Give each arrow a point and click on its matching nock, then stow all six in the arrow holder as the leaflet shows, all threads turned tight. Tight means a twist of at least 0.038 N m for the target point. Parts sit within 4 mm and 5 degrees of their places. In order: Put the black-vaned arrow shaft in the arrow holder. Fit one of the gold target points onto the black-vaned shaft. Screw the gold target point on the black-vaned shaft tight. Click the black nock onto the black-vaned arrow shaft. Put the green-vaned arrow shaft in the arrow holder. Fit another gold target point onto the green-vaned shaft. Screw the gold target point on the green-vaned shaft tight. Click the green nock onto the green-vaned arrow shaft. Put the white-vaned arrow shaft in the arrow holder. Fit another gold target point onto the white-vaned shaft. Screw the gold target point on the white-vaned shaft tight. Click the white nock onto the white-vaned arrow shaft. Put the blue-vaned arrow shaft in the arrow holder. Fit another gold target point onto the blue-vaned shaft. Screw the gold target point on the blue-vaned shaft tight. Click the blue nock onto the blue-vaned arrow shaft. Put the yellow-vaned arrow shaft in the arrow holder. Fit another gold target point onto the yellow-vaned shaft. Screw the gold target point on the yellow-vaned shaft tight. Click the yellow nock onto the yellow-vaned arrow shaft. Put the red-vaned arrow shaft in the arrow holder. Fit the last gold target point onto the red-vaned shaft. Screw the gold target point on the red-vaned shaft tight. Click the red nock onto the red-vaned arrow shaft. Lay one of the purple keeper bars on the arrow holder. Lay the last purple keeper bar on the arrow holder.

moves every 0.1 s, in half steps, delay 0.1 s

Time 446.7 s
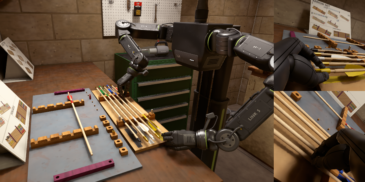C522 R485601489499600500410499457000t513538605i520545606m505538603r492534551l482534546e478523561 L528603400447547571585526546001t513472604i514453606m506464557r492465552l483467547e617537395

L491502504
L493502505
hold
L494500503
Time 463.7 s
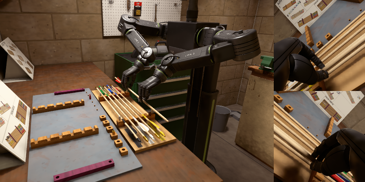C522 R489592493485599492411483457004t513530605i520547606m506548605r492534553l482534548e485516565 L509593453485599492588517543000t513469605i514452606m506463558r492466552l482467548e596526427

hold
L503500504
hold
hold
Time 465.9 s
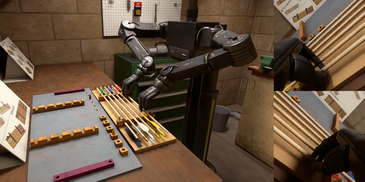C522 R490602492484598492411482457004t513530605i520547606m506548605r492534553l482534548e486522561 L509603452485599493589517543000t512469605i514453606m506463558r492466552l482467548e594530427

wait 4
Rt500503499i500498499 Lt501498499i500503499
Rt500501500i500500501m500499500 Lt500501500i500501500
Rt500499500i500501500m500501500 Li500499500
Rt500498500i500502500m500502500 Lt500501500i500498500
Rt500498500i500502499m500503500 Lt500502500i500497500
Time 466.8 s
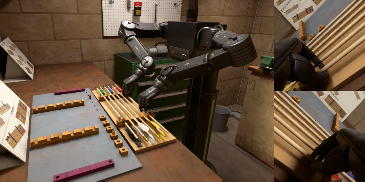C522 R490602492484598492411482457006t512530605i521548607m506548606r492534553l482534548e486522561 L509603452485599493589517543000t512471605i513452606m506463558r492466552l482467548e594530427

Rt500497500i500503500m500503500 Lt500503500i500497500
Ri500503500r500500501l500500501 Lm500500501r500500501
Lm500500502r500500502l500500501
Rr500500502 Li499499500m500500503
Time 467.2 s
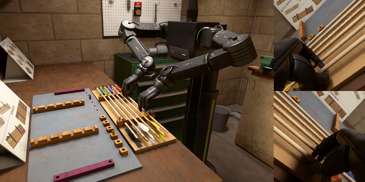C522 R490602492484598492411482457012t512527605i520551606m506552606r492534553l482534548e486522561 L509603452485599493589517543005t512473605i514449606m506463559r492466553l482467548e594530427

Rt500500499l500499501 Lr500500502l500500501
R502494502r500499501 L500486502l500500501
R502486502 L500468502m500500501
R503478504 L499450492503496504500t501503500i500496500
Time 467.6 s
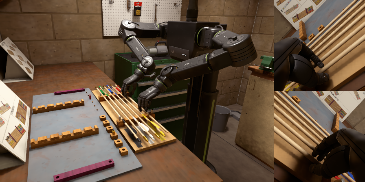C522 R490602492484598492411482457013t512527604i521552606m506552606r492534555l482533550e486522561 L509602452485599493589517543005t512474605i513448606m506463561r492466555l482467549e594530427

R501476504 L494438477507492507500l501500501
R501476504t500504500i499493499m500494499l501500500 L486440460514486512500t500503500
R500476502502500498500 L482450448521484514500
R500478502503500495500i500493500m500494500 L480464439526480518500
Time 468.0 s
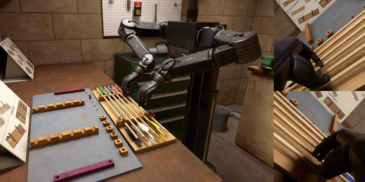C522 R490598492484598492411482457011t512527604i520551606m506551606r492534555l482533550e486520562 L508594449482598496587518547010t513476605i513445606m506463562r492466555l482467550e598527427

R498478500504500491500t500504500i500495500m500495500 L479478431528476519500
R498480502506500487500t500504500i500496500m500495500 L479488431530474521500
R498480502507500484500t500504500 L479494433531472523500
R498480502507500484500t500504500 L480498437529474523500
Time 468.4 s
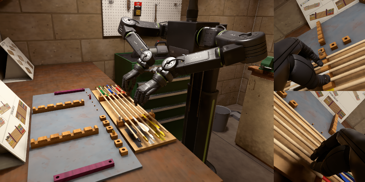C522 R490595492487599494411486457000t512531604i520544606m506544605r492533555l482533550e485518564 L504589439473596507579518558011t513477605i513444606m506463562r492466555l482467550e604527427

R498482500509500482500t500502500i500499500 L482498438528474521500
R498484500t501505499i499497499m499497499 L483500440528476521500
R500490502504500491500t501510496i498494497m499495497r500500498l500500498e501490504 L481500441528476519500e491502498
Rt501506498i499496499m499497499 L480500439528474521500
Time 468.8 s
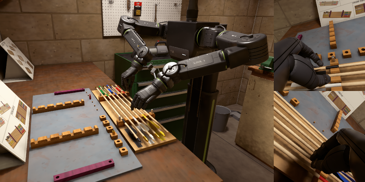C522 R490592492498600499410498456000t513534605i520542606m506542605r492533555l482533550e484516566 L500589427458589520566515574011t512477605i513444606m506463562r492466555l482467550e605529427

Rt500504498i500498499r500500497l500500498 L478500435528474521500
Rl500500498 L479504433530474521500
Rr500500498l500501498 L480512435528474521500
Rr499501499 L480524437524478518500
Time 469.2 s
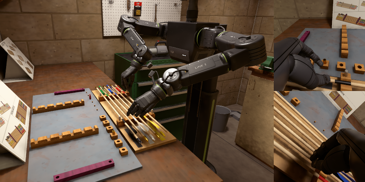C522 R490592492499600500410500456000t513535604i520541605m505541605r492533552l482533547e485515566 L496589416445579527553508585011t512477605i513444606m506463562r492466555l482467550e603530427

L480538437519480515500
Rr500501499 L482540448514486512500
L490528469
hold
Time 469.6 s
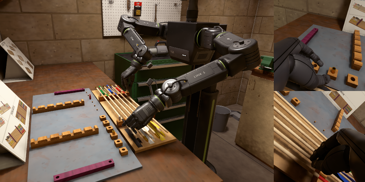C522 R490592492499600500410500456000t512535604i520541605m505541605r492534551l482534546e485515566 L492594406435569530542500591011t512477605i513444606m506463562r492466555l482467550e598534427

hold
hold
hold
hold
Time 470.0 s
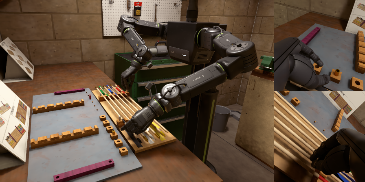C522 R490592492499600500410500456000t512535604i520541605m505541605r492535551l482534546e485515566 L491596404433568530541500591011t512477605i513444606m506463562r492466555l482467550e597536428

hold
L481512508
L463524511
L452530513
L454530513
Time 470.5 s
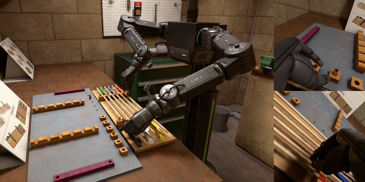C522 R490592492499600500410499456000t512535604i520541605m505541605r492535551l482534546e485515566 L489598404433568530541500591011t512477605i513444606m506463562r492466555l482467550e594537428

L462526513
L472524513
hold
L493506507
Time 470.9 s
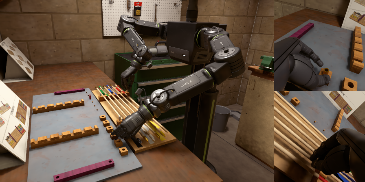C522 R490592492499600500410500456000t513535604i520541605m505541605r492535551l482534546e485515566 L482603406433568530541500591011t512477605i513444606m506463562r492466555l482467550e587542429

hold
hold
hold
hold
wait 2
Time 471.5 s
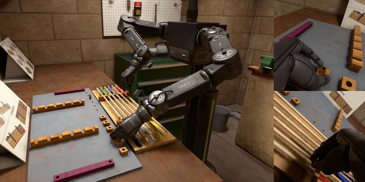C522 R490592492499600500410500456000t513535604i520541605m505541605r492535551l482534546e485515566 L481604407433568530541500591011t512477605i513444606m506463562r492466555l482467550e586543430

L501496504
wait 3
L502498502
L504498501
hold
Lt500495500i500504500
Lt500493500i500506500
